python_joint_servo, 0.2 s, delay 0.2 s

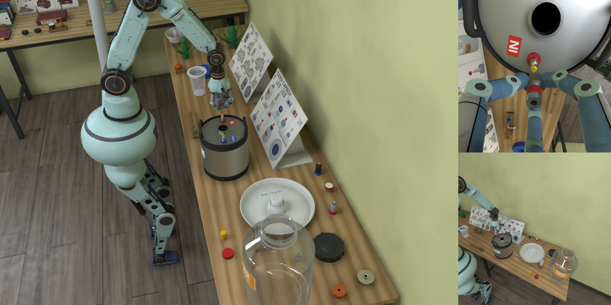R joints 9 19 122 2 34 -165, 397 -64 299, 0 0 -100, -90 43 0, 17, tips 0 -16 146, 14 8 146, -14 8 146. Torso joints 318. Base. Camera 166 -1625 1460, 12 73 -67, 98 -21 -6
arm.servo_j([0.161, 0.331, 2.136, 0.029, 0.597, -2.886])
arm.gripper.move(0.017)
arm.move_thumb(0.000, -0.016, 0.146)
arm.move_index(0.014, 0.008, 0.146)
arm.move_middle(-0.014, 0.008, 0.146)
torso.move(0.318)
base.move(0.000, 0.000, 0.000)

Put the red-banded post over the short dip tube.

arm.servo_j([0.163, 0.367, 2.139, 0.032, 0.560, -2.917])
arm.gripper.move(0.002)
arm.move_thumb(0.000, -0.006, 0.141)
arm.move_index(0.000, -0.001, 0.138)
arm.move_middle(0.001, -0.001, 0.137)
